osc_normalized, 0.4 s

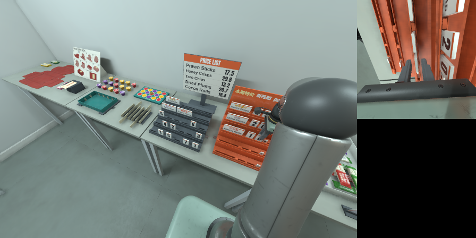R 532 -70 154, 0 0 -100, 100 0 0, 22. Base. Camera 5 183 684, 62 29 -73, 42 -91 0

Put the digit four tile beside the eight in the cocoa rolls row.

[-0.053, 0.367, 0.219, 0.000, 0.000, 0.000, 0.60, 0.000, 0.000, 0.000]
